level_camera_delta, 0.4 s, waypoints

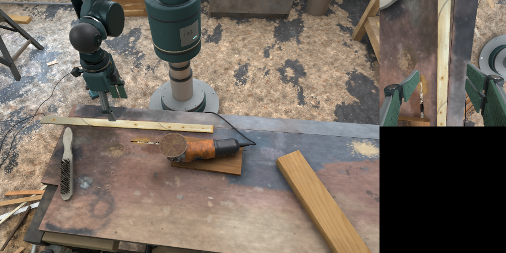R -322 765 620, -1 100 -1, 10 1 99, 100. Camera 898, -4 83 56, 100 5 0

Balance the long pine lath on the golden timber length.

R500535500500500500466
